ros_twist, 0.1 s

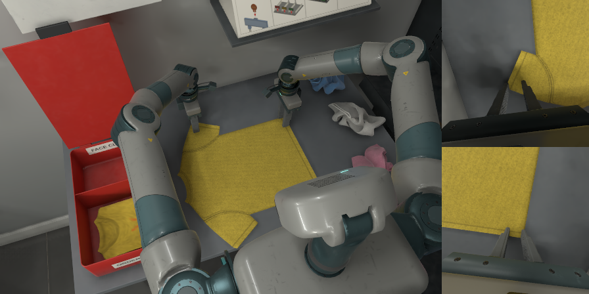R 674 -228 20, 0 0 -100, 100 1 0, 32. L 764 94 19, 0 0 -100, -100 0 0, 35. Base. Camera -77 187 1126, 54 -12 -83, -30 -95 -6

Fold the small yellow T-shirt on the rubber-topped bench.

right_twist: {linear: {x: -0.011, y: 0.006, z: -0.001}, angular: {x: 0.07, y: 0.00, z: 0.00}}
right_gripper: {position: 0.026}
left_twist: {linear: {x: -0.011, y: 0.009, z: 0.000}, angular: {x: 0.00, y: 0.00, z: 0.00}}
left_gripper: {position: 0.028}
cmd_vel: {linear: {x: 0.000, y: 0.000}, angular: {z: 0.00}}
